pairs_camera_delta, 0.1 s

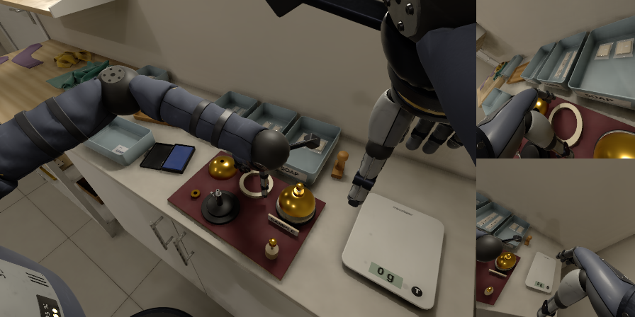R 160 5 269, 5 70 72, 71 -53 46, 96, tips 15 -12 123, 21 106 124, 4 106 125, -13 107 122, -28 104 102. L 48 46 652, 5 69 72, 30 68 -67, 96, tips 15 12 123, 23 -106 124, 6 -106 125, -10 -40 66, -21 -39 60. Camera 1409, -5 -70 -72

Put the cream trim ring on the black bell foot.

R: position x=+0 y=+0 z=+0 | L: position x=+0 y=+10 z=+10 thumb thumb_x=+0 thumb_y=+0 thumb_z=+0 index index_x=+0 index_y=+0 index_z=+0 ring ring_x=+0 ring_y=+0 ring_z=+0 little little_x=+0 little_y=+0 little_z=+0
